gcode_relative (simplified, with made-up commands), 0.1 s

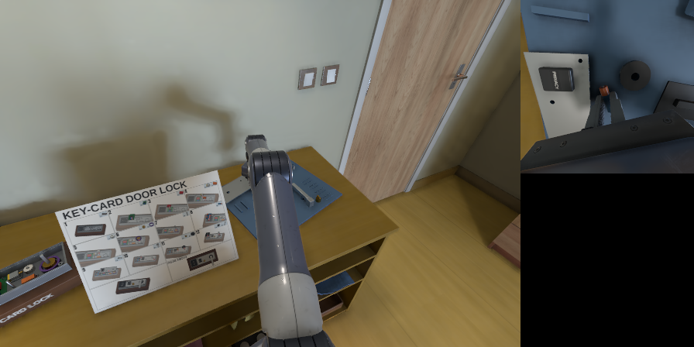R 647 -295 24, -1 1 -100, -88 -48 0, 13. Base. Camera 13 105 734, 64 -43 -64, -55 -83 0

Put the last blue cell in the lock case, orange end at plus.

G91 G1 X0.0 Y0.2 Z5.0 A0.0 B0.0 C0.0 S7.0
